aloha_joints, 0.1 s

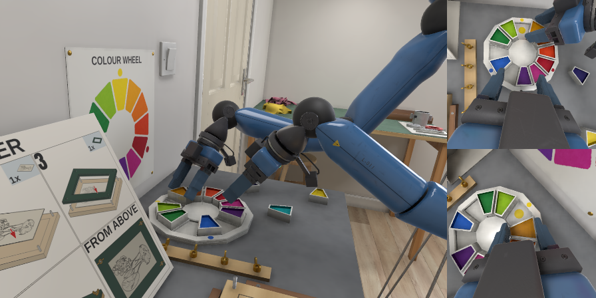R joints -2 28 75 25 -75 -43, 695 -98 840, 43 43 -79, 71 -71 0, 55. L joints -25 11 110 0 -84 0, 563 -9 894, 54 -26 -80, -43 -90 0, 70. Torso joints 624. Base. Camera 606 625 1182, -1 -95 -30, -100 -2 7
[-0.435, 0.200, 1.919, 0.003, -1.474, -0.004, 0.75, -0.042, 0.485, 1.307, 0.440, -1.304, -0.752, 0.59, 0.624, 0.000, 0.000, 0.000]

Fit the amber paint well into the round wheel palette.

[-0.435, 0.200, 1.919, 0.003, -1.474, -0.003, 0.75, -0.042, 0.484, 1.297, 0.441, -1.294, -0.757, 0.47, 0.624, 0.000, 0.000, 0.000]
